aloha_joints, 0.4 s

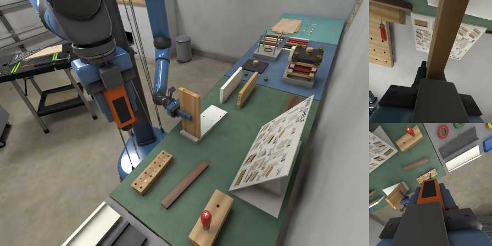R joints -16 72 41 0 -112 0, 717 -32 1288, 2 0 -100, 28 -96 0, 46. L joints -26 -16 75 -110 -59 -54, 450 232 944, 89 46 0, -46 89 0, 22. Torso joints 832. Base. Camera 1080 3 1557, -68 21 -70, 35 93 -7
[-0.457, -0.272, 1.315, -1.922, -1.029, -0.947, 0.24, -0.281, 1.259, 0.713, -0.004, -1.959, 0.001, 0.49, 0.832, 0.000, 0.000, 0.000]

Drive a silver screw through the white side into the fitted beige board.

[-0.472, -0.309, 1.406, -1.878, -1.028, -0.985, 0.01, -0.281, 1.249, 0.744, -0.004, -1.979, 0.001, 0.39, 0.831, 0.000, 0.000, -0.001]
